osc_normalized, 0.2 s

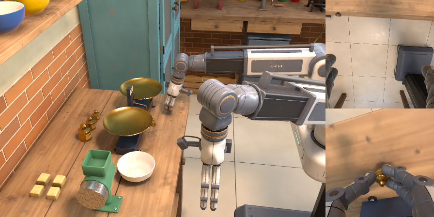R 659 -179 34, 21 -5 -98, 20 98 -1, 9, tips 0 -13 145, 12 11 146, -12 15 147. L 462 520 284, 0 0 -100, 0 -100 0, 126, tips 0 75 145, 12 -74 147, -12 -74 147. Camera 479 1120 896, 14 -82 -55, -99 -15 -1

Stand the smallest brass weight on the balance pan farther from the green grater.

[-0.051, 0.002, 0.255, 0.002, -0.010, -0.001, 1.00, 0.000, 0.000, 0.000, 0.000, 0.000, 0.000, 0.000, 0.000, 0.000, 0.000, 0.000, 0.000, 0.000, 0.000, 0.000, -1.00, 0.000, 0.000, 0.000, 0.000, 0.000, 0.000, 0.000, 0.000, 0.000]
